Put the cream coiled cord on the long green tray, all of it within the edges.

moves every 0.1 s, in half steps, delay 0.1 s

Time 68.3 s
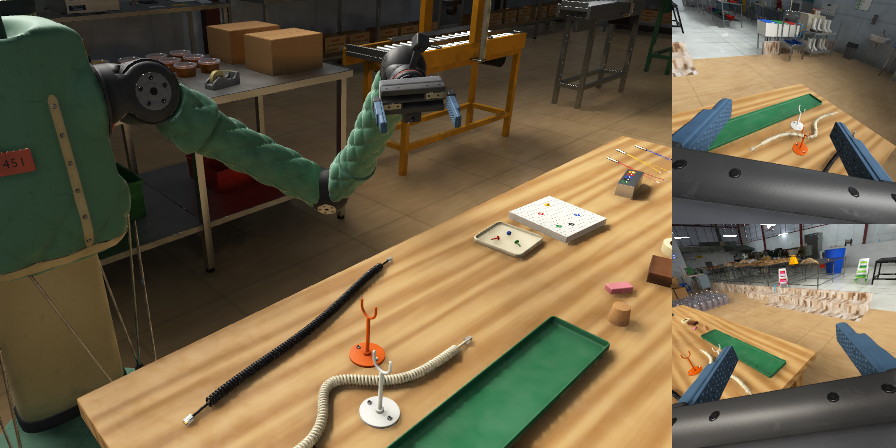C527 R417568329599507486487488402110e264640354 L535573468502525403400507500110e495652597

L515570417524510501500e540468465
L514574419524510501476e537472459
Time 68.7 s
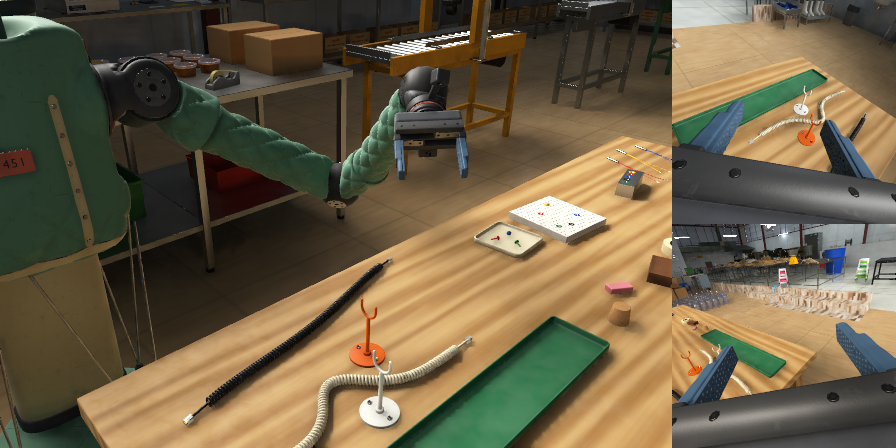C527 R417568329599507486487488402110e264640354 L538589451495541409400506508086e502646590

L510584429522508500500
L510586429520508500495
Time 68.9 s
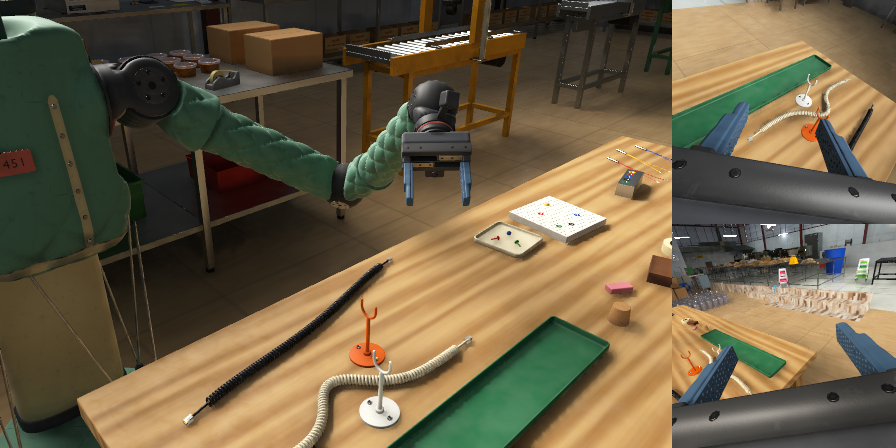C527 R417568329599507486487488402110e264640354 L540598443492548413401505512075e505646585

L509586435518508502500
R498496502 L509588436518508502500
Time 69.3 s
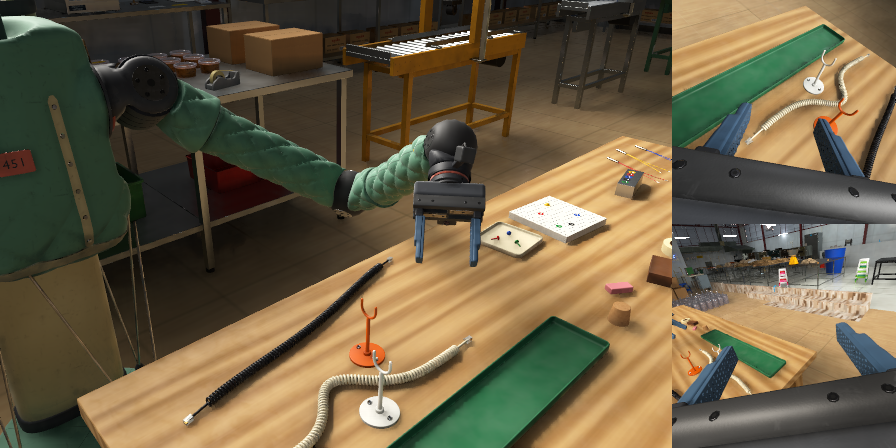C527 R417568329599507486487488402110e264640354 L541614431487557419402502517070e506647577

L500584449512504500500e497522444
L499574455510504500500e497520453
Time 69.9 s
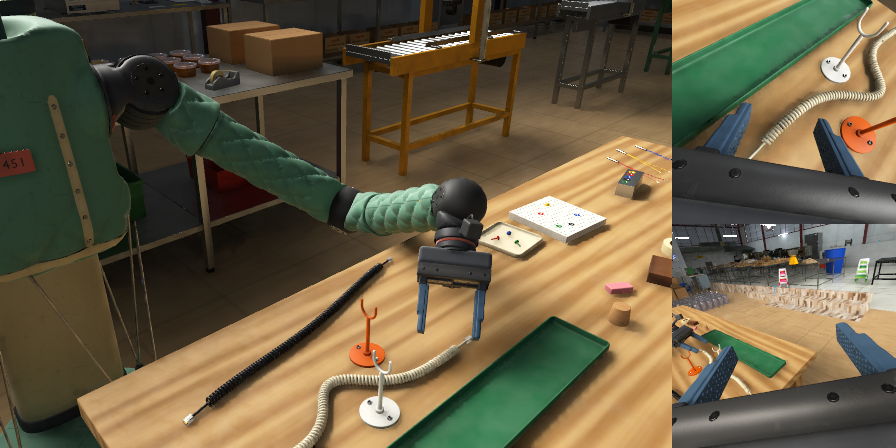C527 R417568329599507486487488402110e264640354 L541636418484564425402500521070e505652565

L497514493
hold
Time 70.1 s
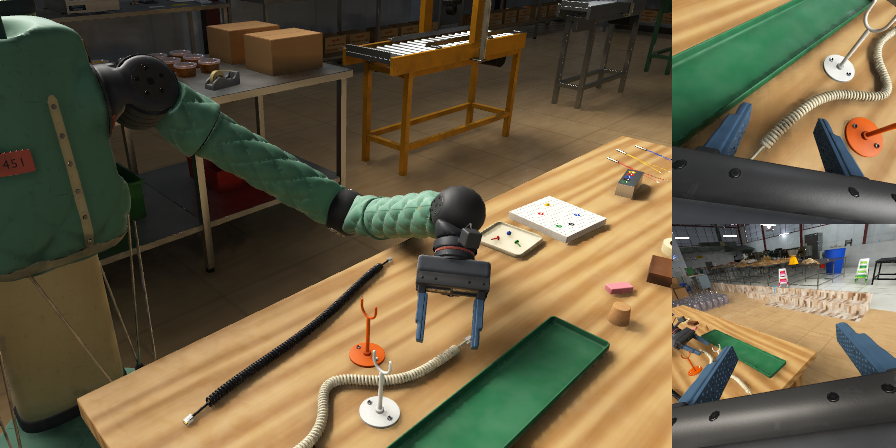C527 R417568329599507486487488402110e264640354 L541638417484564425402500521070e504654564

hold
hold
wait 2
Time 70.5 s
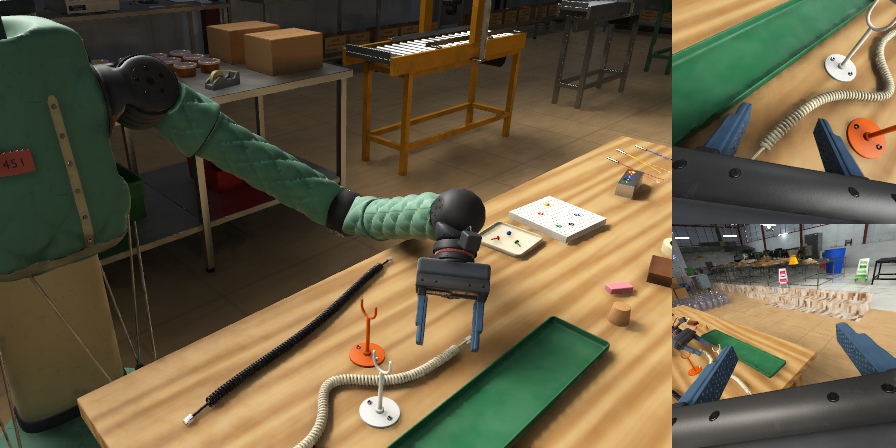C527 R417568329599507486487488402110e264640354 L541639416484564425402500521070e504654564

L499494504
L499492504
L499494504
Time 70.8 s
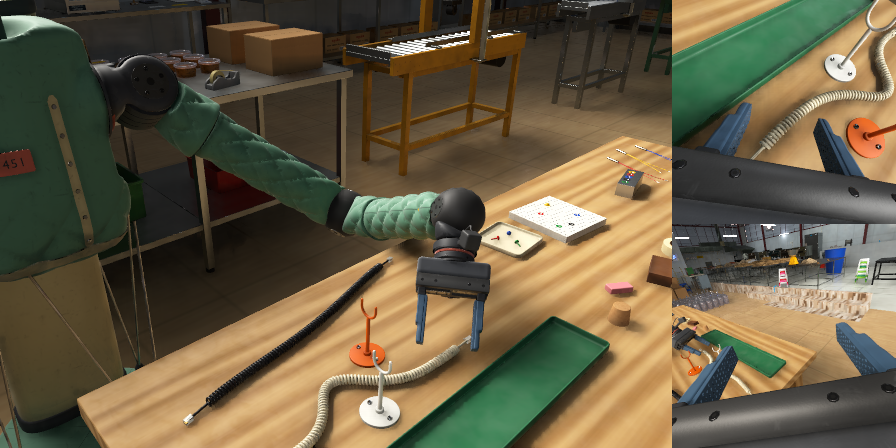C527 R417568329599507486487488402110e264640354 L541638417484564425402500521070e504654564

hold
hold
hold
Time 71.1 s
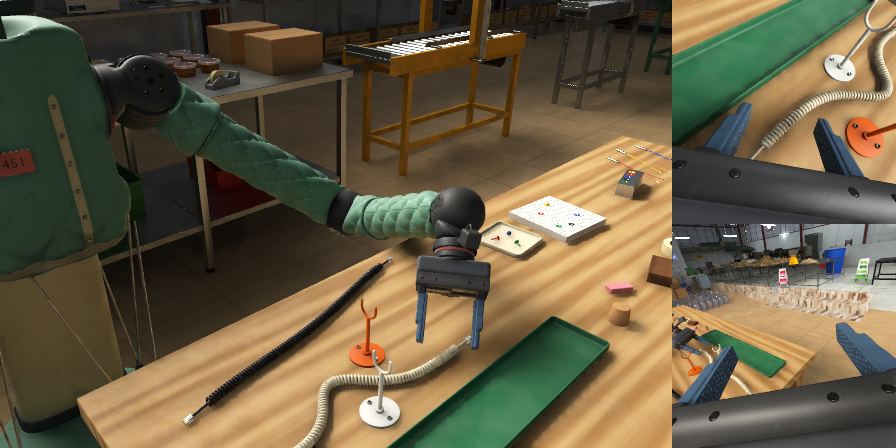C527 R417568329599507486487488402110e264640354 L541638417484564425402500521070e504654564

L498502502
L498506502
L498508502
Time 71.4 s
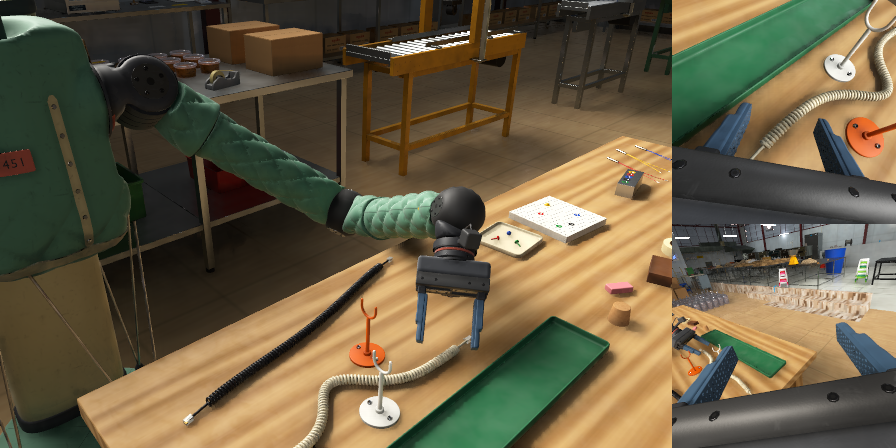C527 R417568329599507486487488402110e264640354 L541638417484564425402500521070e504654564

L498508502
L498508502
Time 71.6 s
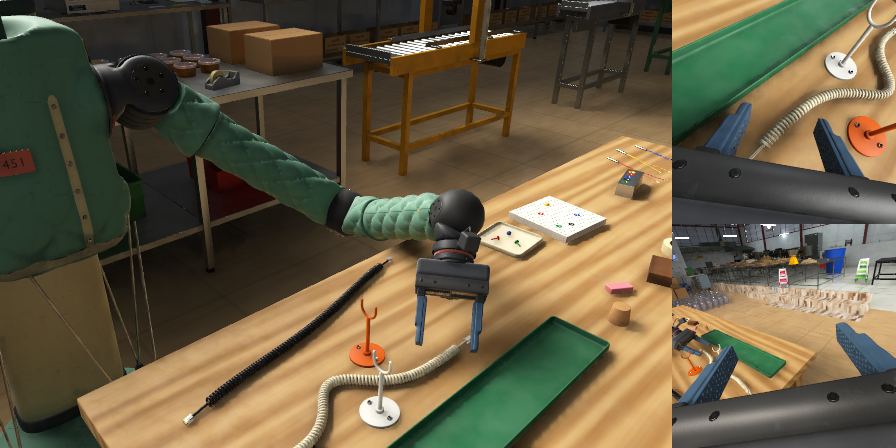C527 R417568329599507486487488402110e264640354 L541640417484564425402500521070e504654565

L498508502
L500508502
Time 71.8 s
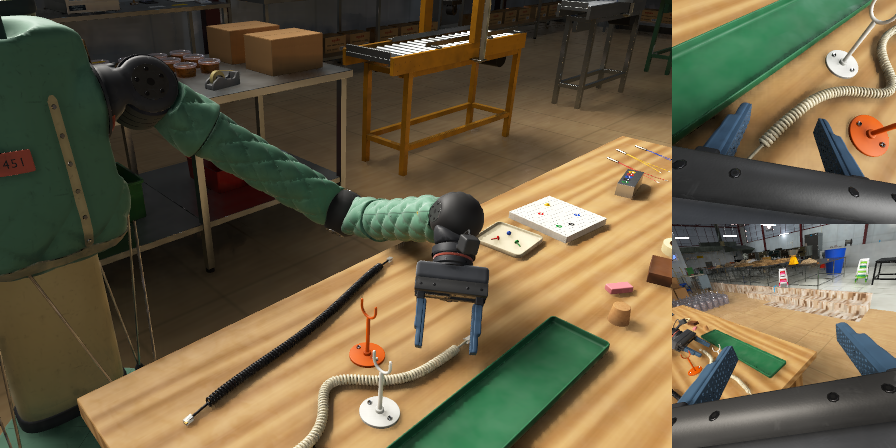C527 R417568329599507486487488402110e264640354 L541641417484564425402500521070e503655565

L500508502
L500508502
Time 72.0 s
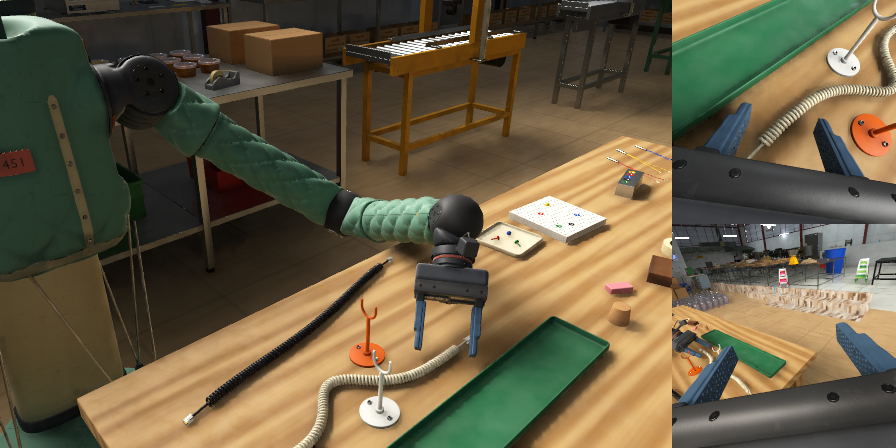C527 R417568329599507486487488402110e264640354 L541642417484564425402500521070e503655565

L498510502
L498510502
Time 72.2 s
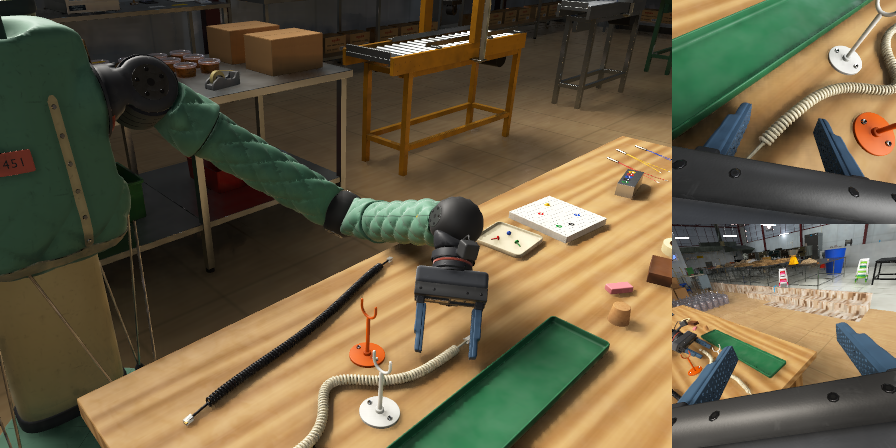C527 R417568329599507486487488402110e264640354 L541643417484564425402500521070e503655565

L500510502
L500512502
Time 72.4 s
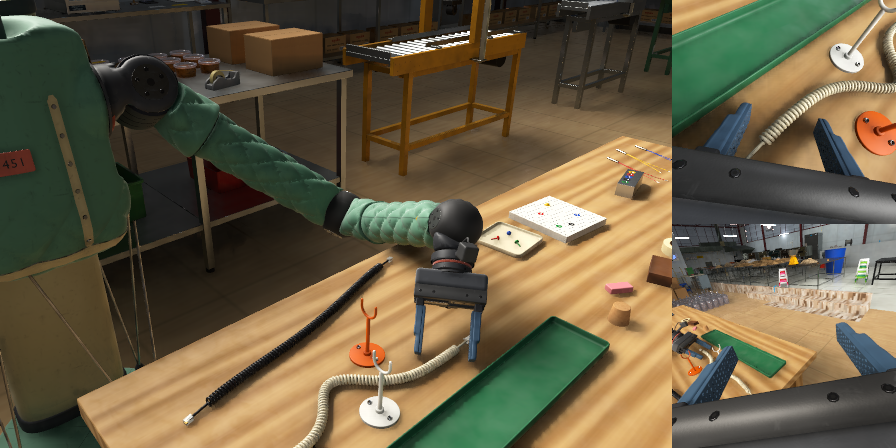C527 R417568329599507486487488402110e264640354 L541644417485564425402501521070e503656566

L500498502
hold
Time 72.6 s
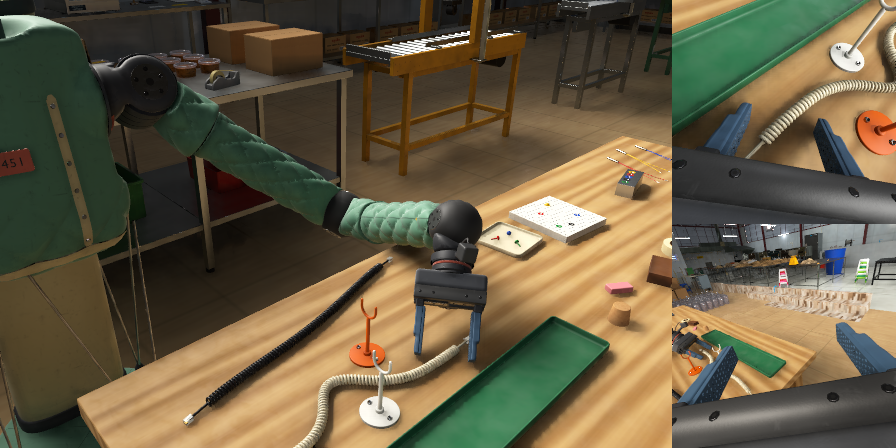C527 R417568329599507486487488402110e264640354 L541644417485564425402501521070e502656566

hold
hold
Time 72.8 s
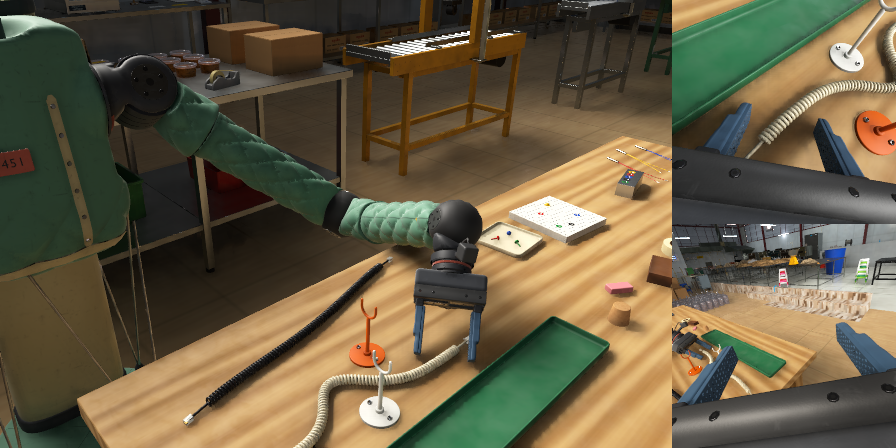C527 R417568329599507486487488402110e264640354 L541644417484564425402500521070e502656566

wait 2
L500498502500500500460
L500498502500500500460
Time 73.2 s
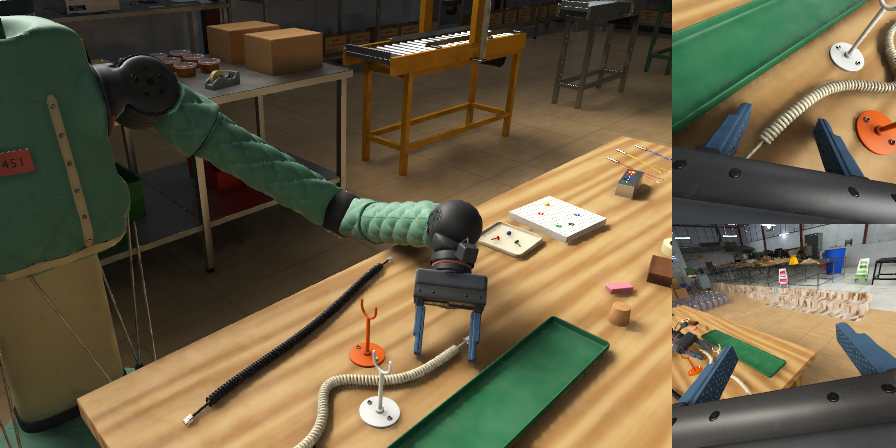C527 R417568329599507486487488402110e264640354 L541644417484564425402500521070e503656566

L500498502500500500460
L500498502500500500460
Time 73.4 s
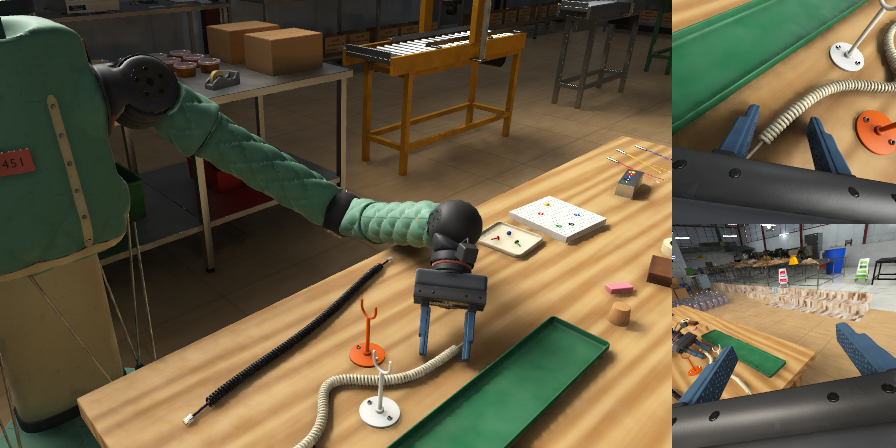C527 R417568329599507486487488402110e264640354 L541644417484564425402500521042e503656566

L500498502500500500476
hold
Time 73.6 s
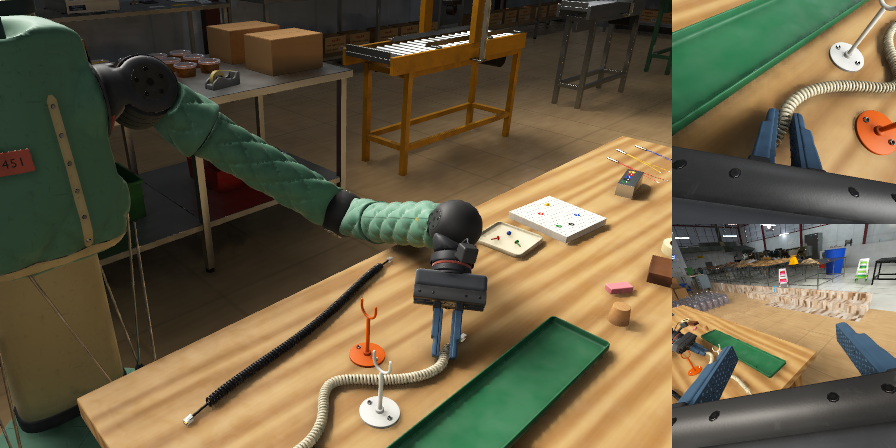C527 R417568329599507486487488402110e264640354 L541644417484564425402500521012e503656566

hold
hold
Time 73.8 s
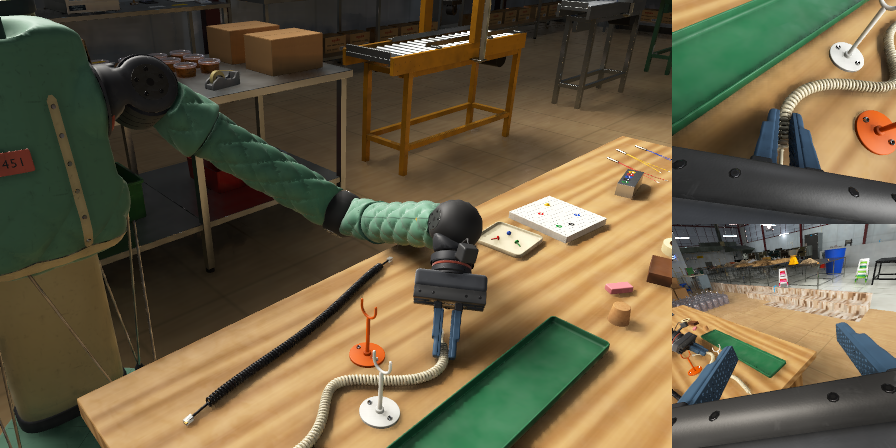C527 R417568329599507486487488402110e264640354 L541644417484564425402500521012e503656566

hold
L498488498
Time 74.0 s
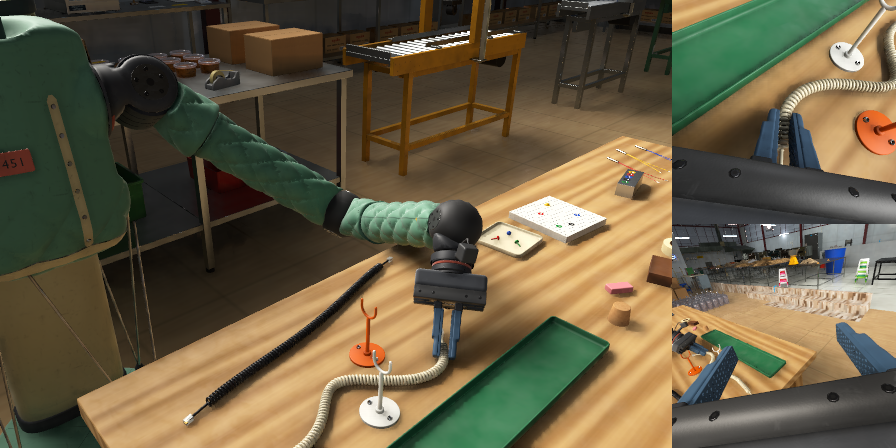C527 R417568329599507486487488402110e264640354 L541644417484564425402500521012e503656566

L493474494
L486452489
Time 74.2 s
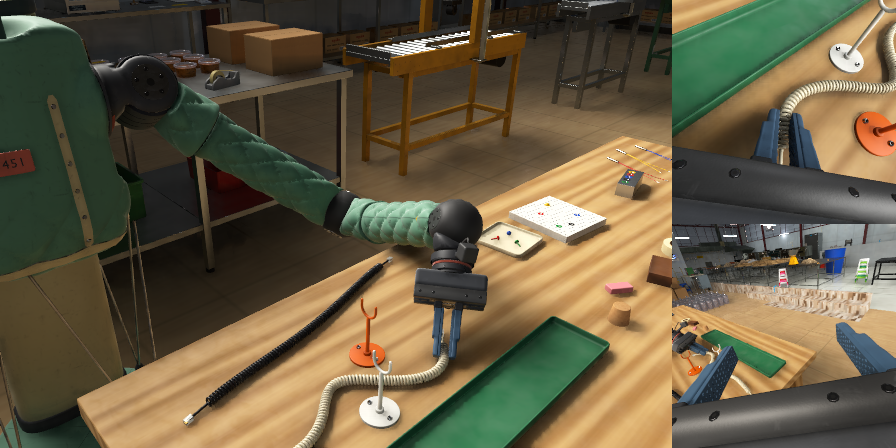C527 R417568329599507486487488402110e264640354 L540642416484564425402500521012e503655565

L479434483
L472414478
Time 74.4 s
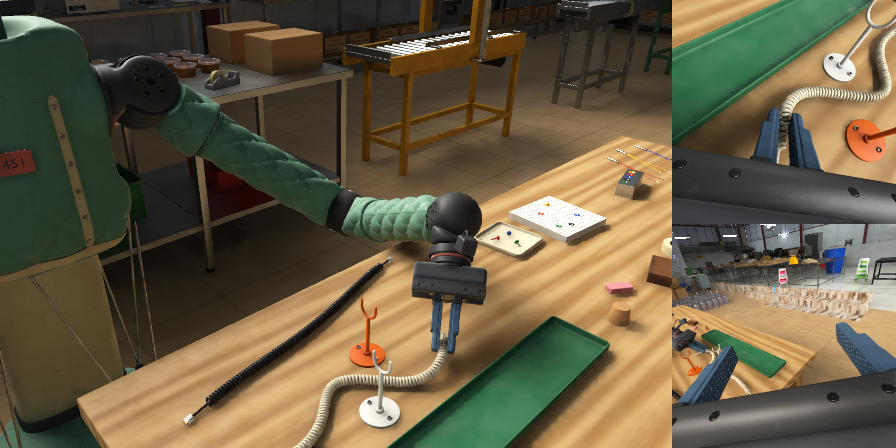C527 R418568329599507486487488402110e264640354 L539638415484564425402500521012e504654564

L467402473500498500500
L461396472500494500500e520476443
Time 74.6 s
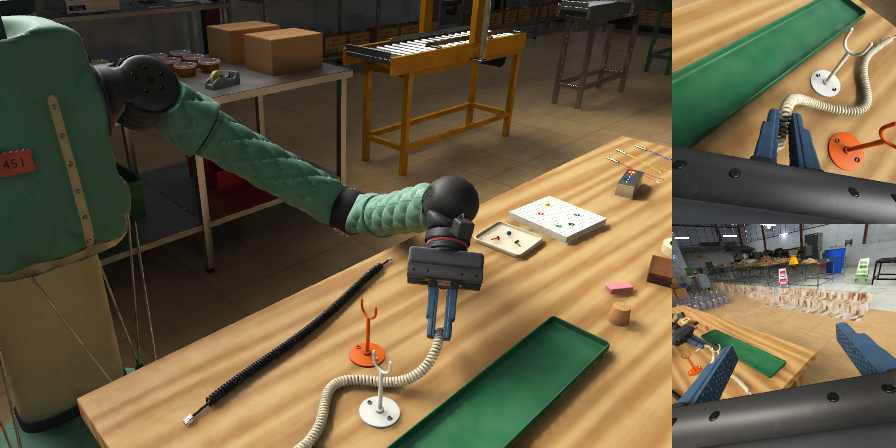C527 R417568329599507486487488402110e264640354 L536629412485565425402500521012e506651561

L459394473498492502500
L452398476498492502500
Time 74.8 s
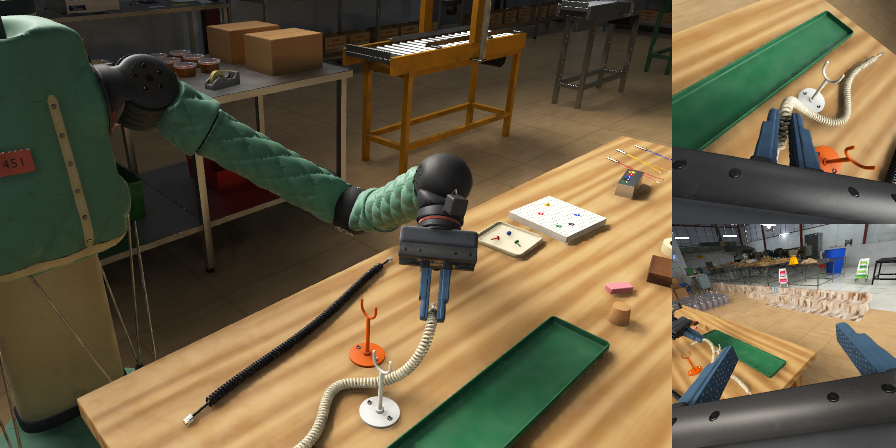C527 R417568329599507486487488402110e264640354 L532619409486565425402500518012e509648556

L451398478498490500500
L446400477498490500500
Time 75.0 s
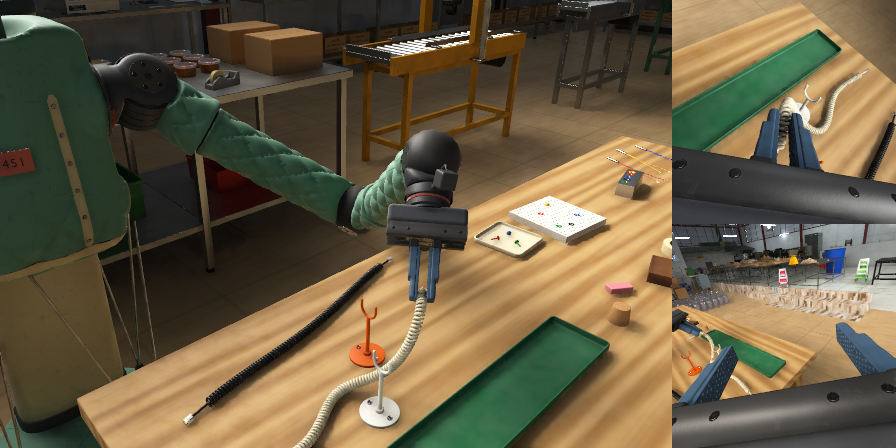C527 R417568329599507486487488402110e264639354 L526606406489564424401500514012e512644549

L441400478498488500500e516470434
L440402475498486500500e513470427
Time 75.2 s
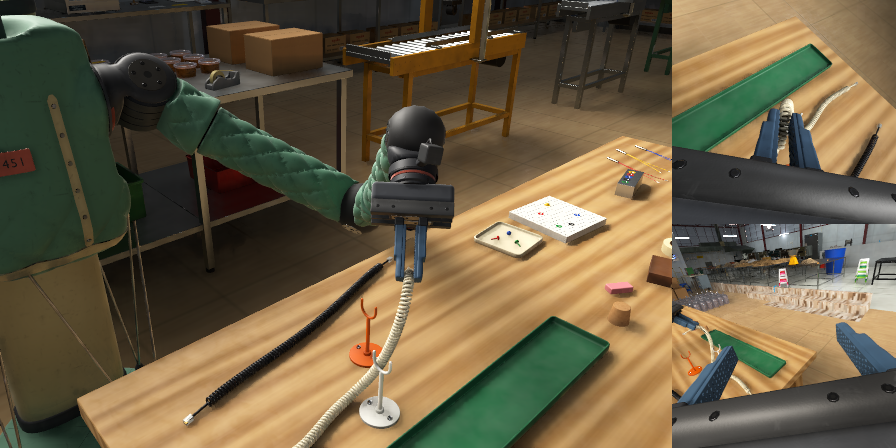C527 R417568329599507486487488402110e264639354 L522599404492564423401500511012e513642546

L438404475498486500500e512466423
L437404471498486500500e511460416
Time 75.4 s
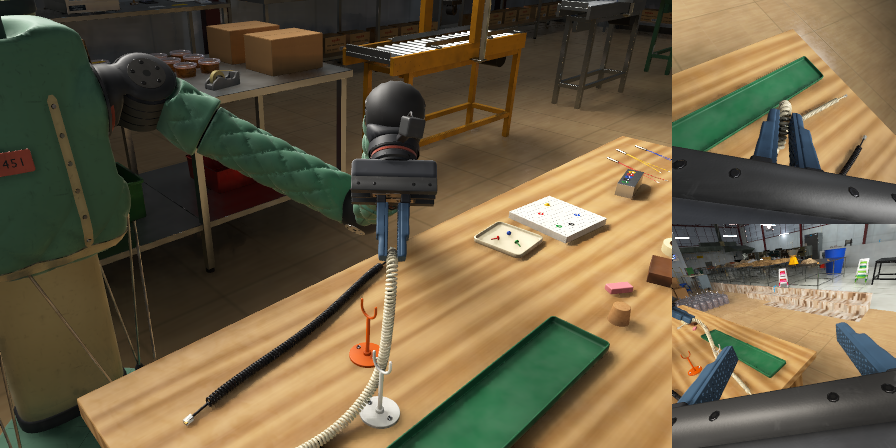C527 R417568329599507486487488402110e264639354 L516589401496563423400501506012e514639540

L439406467498484500500
L441410461498484502500
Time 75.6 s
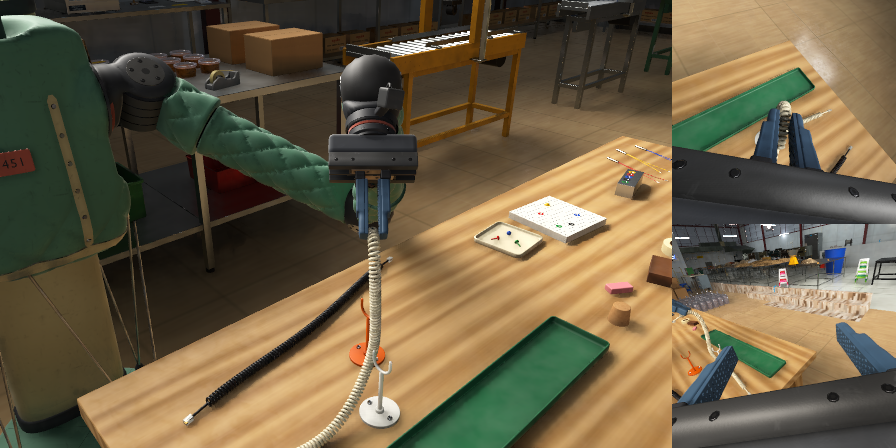C527 R417568329599507486487488402110e264639354 L509580398500563422400501501012e516634532

L444408456498484502500
L447412448498486500500
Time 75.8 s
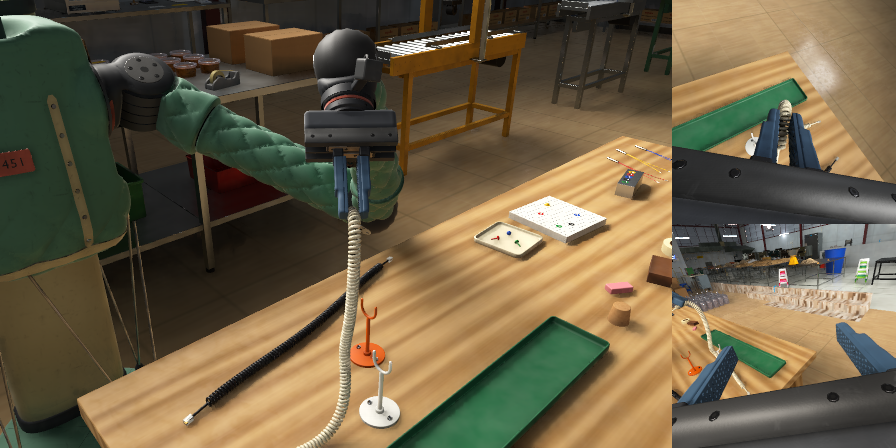C527 R417568329599507486487488402110e264639354 L503571394504563422400500495012e517629523

L450414445498486500500
L453414439498486500500e487442395
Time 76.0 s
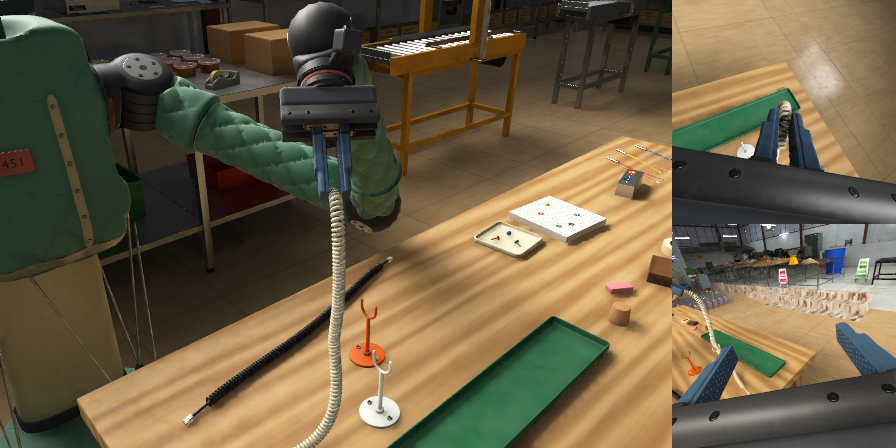C527 R417568329599507486487488402110e264639354 L498562388508562422401500490012e517623513

L458416436498488500500e481436394
L461416433498490500500e478434400
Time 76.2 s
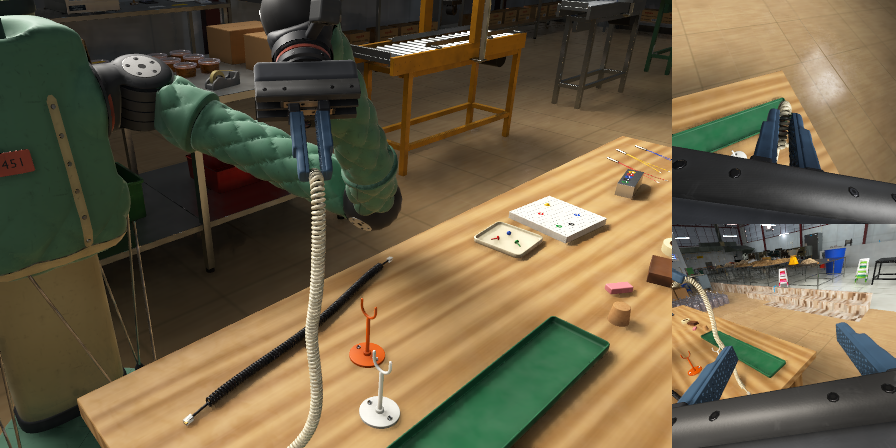C527 R417568329599507486487488402110e264639354 L493553381512562422401500485012e516616503

L465418434498490500500e476430407
L468418436498492500500e473428413
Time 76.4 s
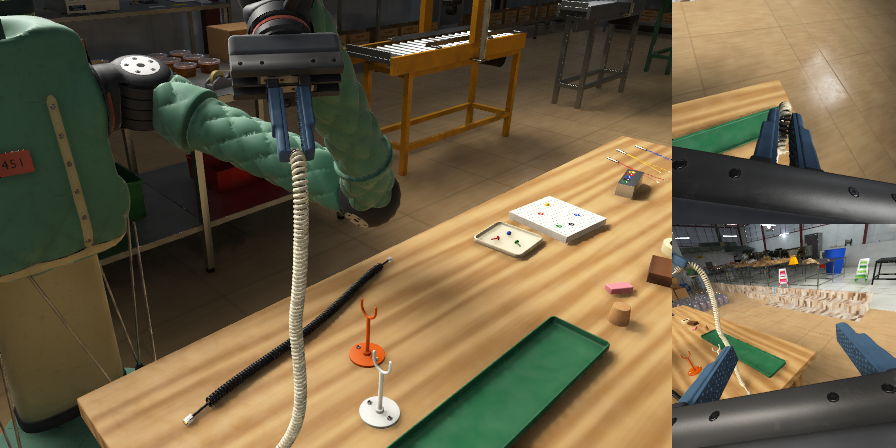C527 R417568329599507486487488402110e264640354 L489545374515562423402500481012e514609493

L474422440e472436425
L479426441498498500500e471438431
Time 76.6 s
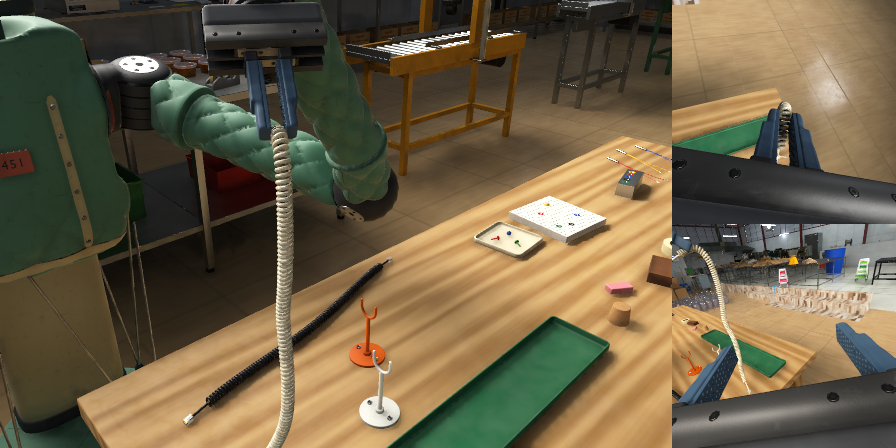C527 R417568329599507486487488402110e264639354 L485535365517562423402500479012e510597480

L489438445498498500500
L499448447
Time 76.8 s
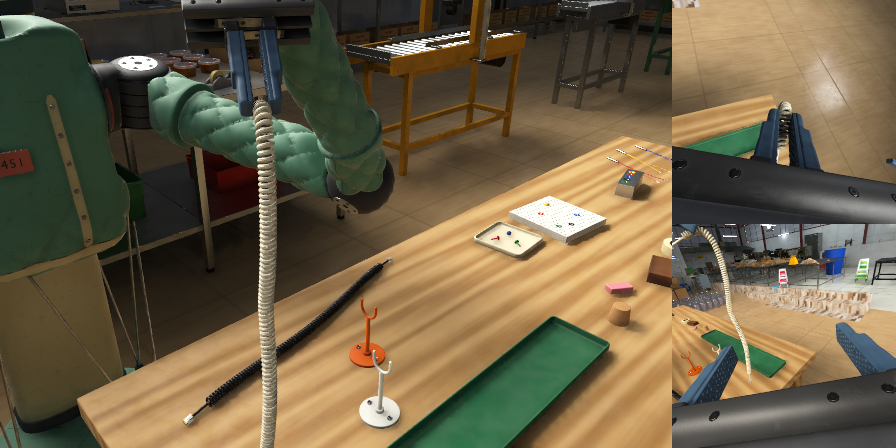C527 R417568329599507486487488402110e264639354 L484531360517562423402500478012e509594477

L508458449
L515470454
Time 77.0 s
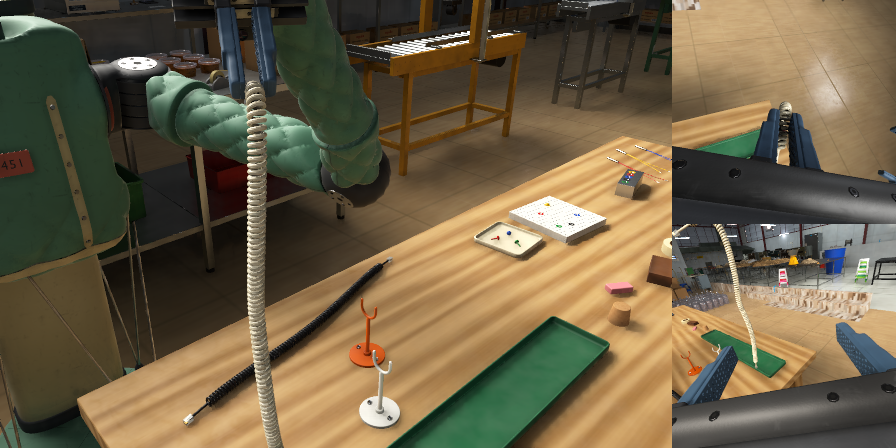C527 R417568329599507486487488402110e264640354 L484526355518562423402500478012e507588472

L522482462
L522488470
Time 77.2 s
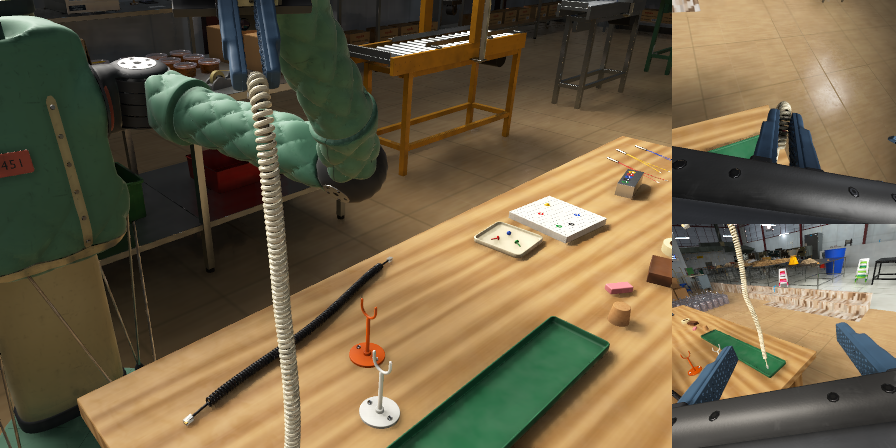C527 R417568329599507486487488402110e264640354 L487523349518562423402500478012e505584468

L519492475
L513494484
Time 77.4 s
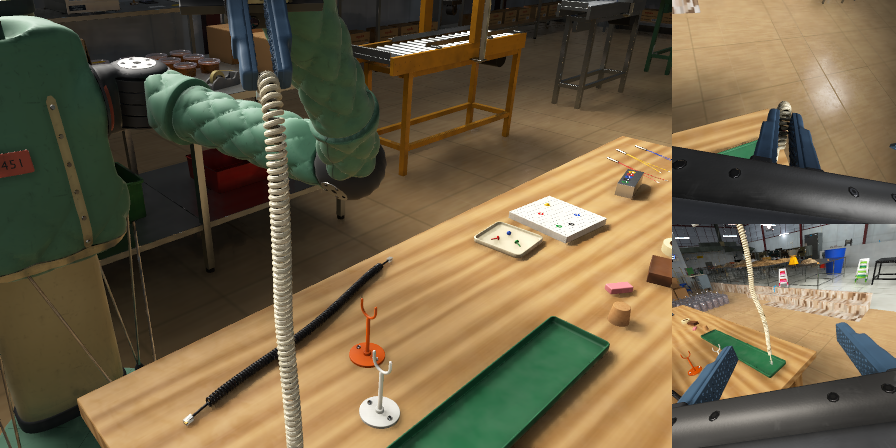C527 R417568329599507486487488402110e264640354 L489523345517562423402500478012e504582467

L510494492
L504494499
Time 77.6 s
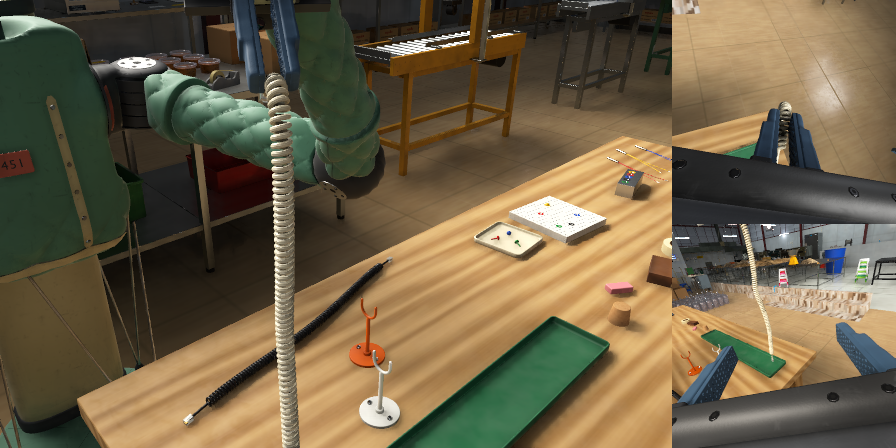C527 R417568329599507486487488402110e264640354 L489523344517562423402500478012e504582467

L502496502
hold
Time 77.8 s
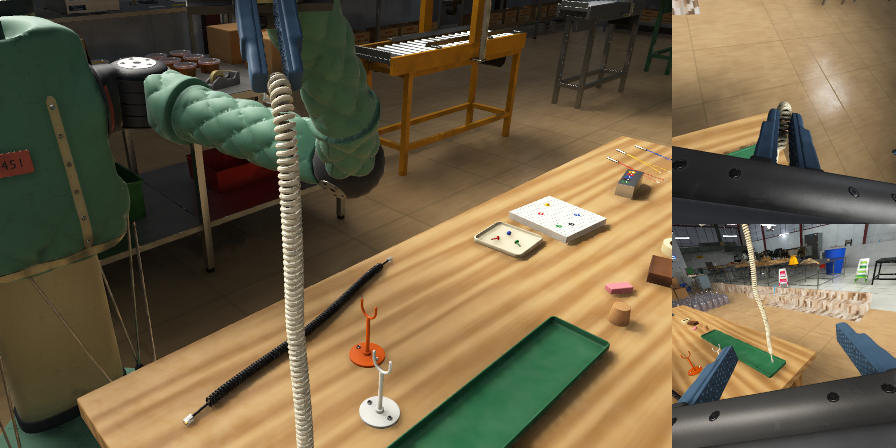C527 R417568329599507486487488402110e264640354 L490522344518561423402500478012e504582467

hold
hold
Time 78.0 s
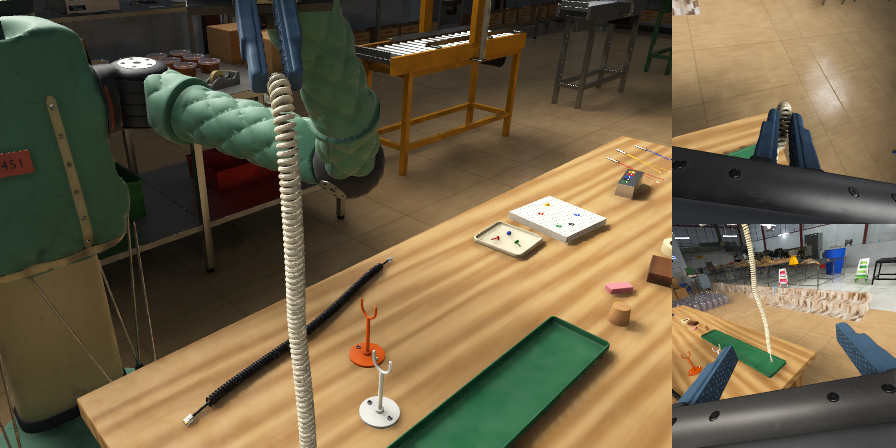C527 R417568329599507486487488402110e264640354 L490523344518561423402500478012e504582467

hold
hold
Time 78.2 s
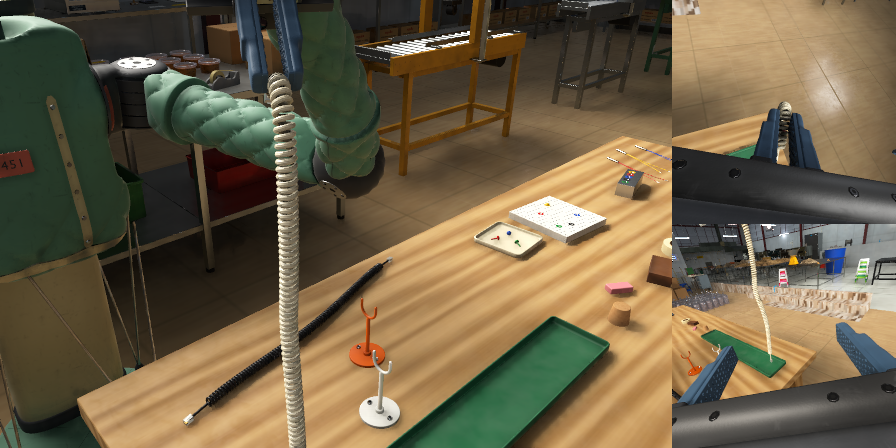C527 R417568329599507486487488402110e264640354 L490523344518561423402500478012e504582467

hold
hold
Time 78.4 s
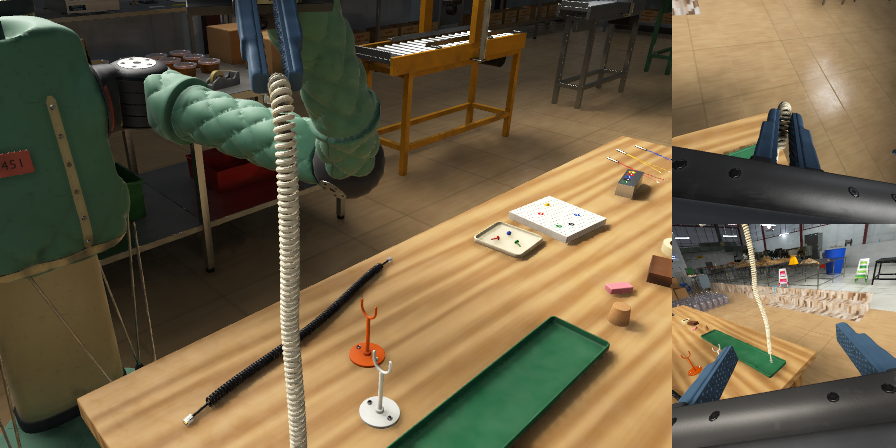C527 R417568329599507486487488402110e264640354 L490523344518561423402500478012e504582467

hold
hold
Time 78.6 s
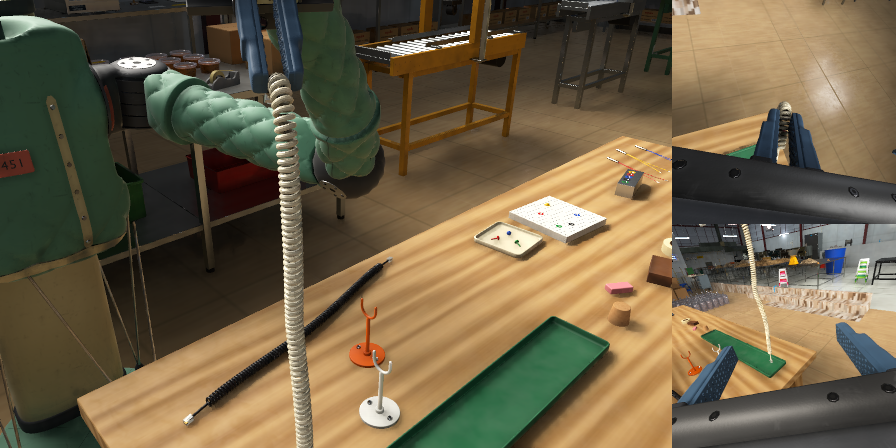C527 R417568329599507486487488402110e264640354 L490523344518561423402500478012e504582467

hold
hold
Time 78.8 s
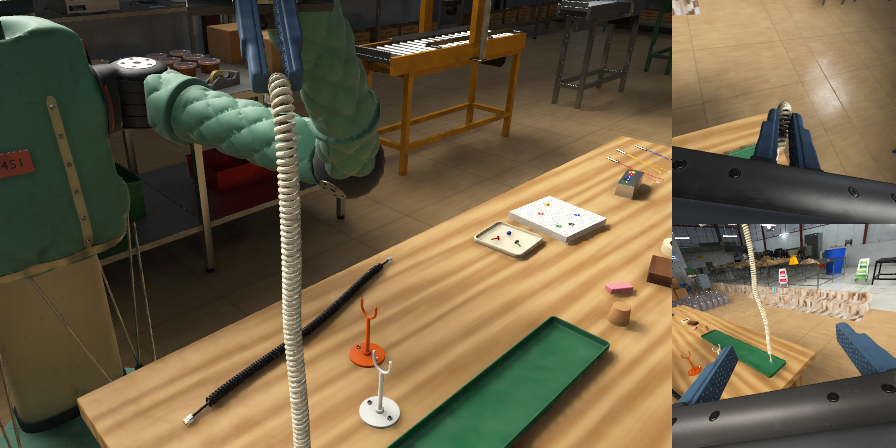C527 R417568329599507486487488402110e264640354 L490523344518561423402500478012e504582467

hold
hold
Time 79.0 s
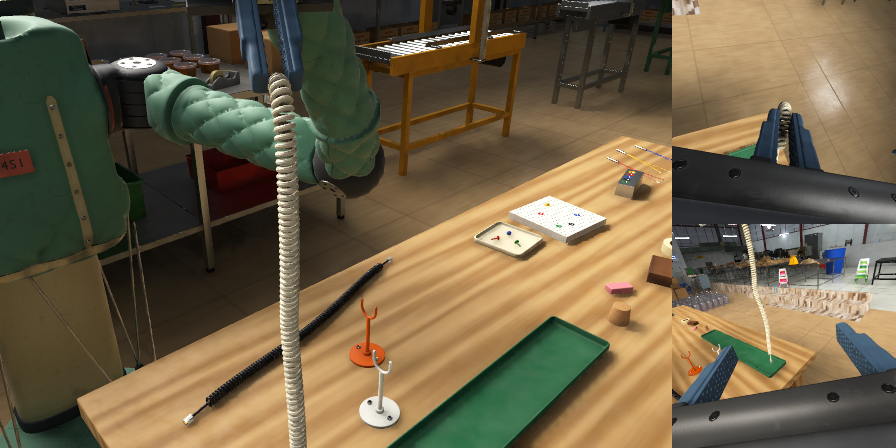C527 R417568329599507486487488402110e264640354 L490523344518561423402500478012e504582467

hold
L501496504
